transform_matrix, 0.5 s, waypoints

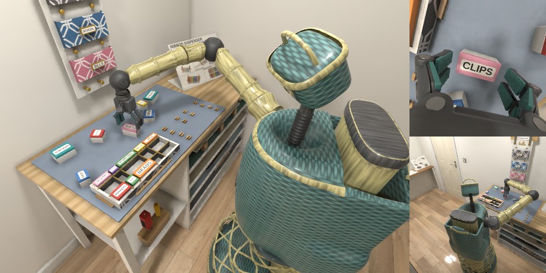R 765 -182 77, 0 0 -100, 100 -5 0, 94. Base. Camera 195 574 768, 18 -73 -66, -96 -27 3
matrix: 0.047 0.999 -0.001 0.765 0.999 -0.047 0.003 -0.182 0.003 -0.001 -1.000 0.077; gripper: 0.094
base: 0.000 0.000 0.000

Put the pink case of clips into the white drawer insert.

matrix: 0.048 0.999 -0.001 0.765 0.999 -0.048 0.003 -0.180 0.003 -0.001 -1.000 0.058
